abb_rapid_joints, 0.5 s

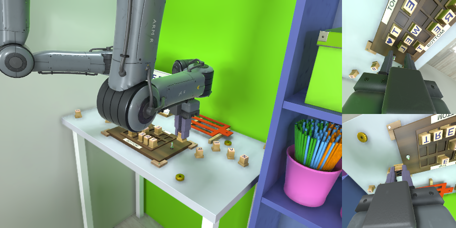R joints -15 -3 -6 107 -60 -95 -106, 298 -132 87, 0 0 -100, 16 99 0, 19. L joints -15 6 -21 106 -19 -91 -31, 304 112 71, 0 0 -100, -95 -32 0, 34. Torso joints 621. Base. Camera -340 -587 495, 72 57 -40, 63 -77 4
T_ROB_R: MoveAbsJ [-15.2,-2.5,-5.8,107.2,-59.8,-94.7,-106.1], vmax, fine, tool0;
T_ROB_R: g_MoveTo 18.9;
T_ROB_L: MoveAbsJ [-14.8,5.5,-21.0,106.1,-18.7,-90.6,-31.0], vmax, fine, tool0;
T_ROB_L: g_MoveTo 33.6;
Set_torso [620.6];
Set_base [0.0,0.0,0.0];

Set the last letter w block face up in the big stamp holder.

T_ROB_R: MoveAbsJ [-9.5,1.3,-21.9,102.6,-36.1,-94.2,-67.2], vmax, fine, tool0;
T_ROB_R: g_MoveTo 0.0;
T_ROB_L: MoveAbsJ [-19.7,3.0,-7.8,109.4,-3.8,-89.5,-15.0], vmax, fine, tool0;
T_ROB_L: g_MoveTo 39.9;
